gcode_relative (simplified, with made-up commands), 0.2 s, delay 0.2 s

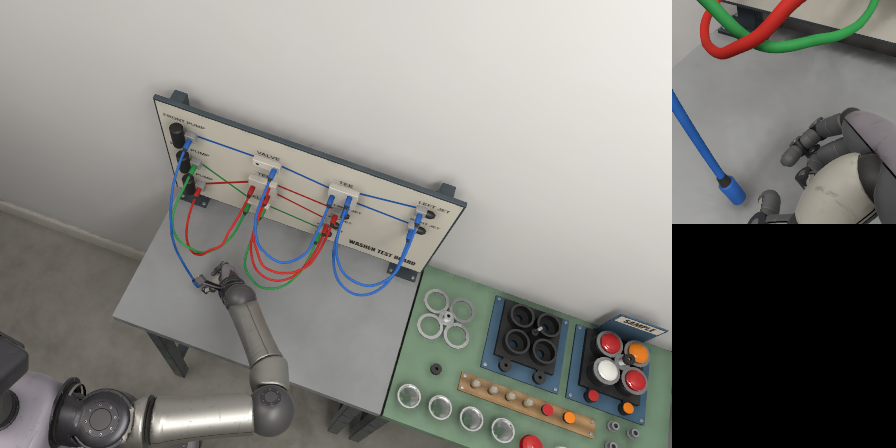R 453 -218 47, -7 65 -76, 94 -21 -27, 14, tips 14 21 90, 15 58 92, 5 37 62, -8 34 56. Base. Camera -23 -455 1443, 45 -3 -89, 15 -98 11

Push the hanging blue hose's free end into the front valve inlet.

G91 G1 X-0.5 Y16.8 Z-7.5 A-0.4 B-3.4 C2.3 S9.7
M100 (thumb) 0.0 1.0 0.0
M100 (index) 0.0 -1.5 -0.5
M100 (ring) 0.0 0.0 -1.1
